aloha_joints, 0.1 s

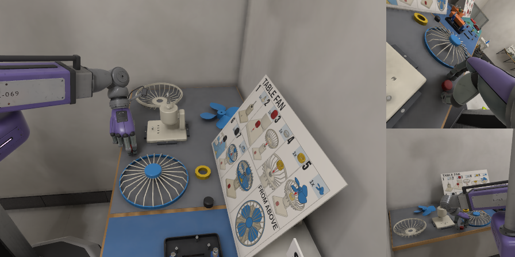R joints -63 74 34 -31 -95 126, 346 352 17, 0 0 -100, 50 -87 0, 40, tips 15 20 122, 24 75 123, 6 75 123, -8 31 78, -18 32 70. Torso joints 709. Camera 718 -220 596, -21 77 -61, 96 27 1
[-1.094, 1.293, 0.034, -0.536, -1.664, 2.192, 0.43, 0.015, 0.020, 0.122, 0.024, 0.075, 0.123, 0.006, 0.075, 0.123, -0.008, 0.031, 0.078, -0.018, 0.032, 0.070, 0.709]

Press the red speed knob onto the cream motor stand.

[-1.094, 1.293, 0.034, -0.536, -1.664, 2.192, 0.41, 0.015, 0.022, 0.122, 0.024, 0.074, 0.123, 0.006, 0.073, 0.123, -0.009, 0.031, 0.078, -0.018, 0.032, 0.071, 0.709]
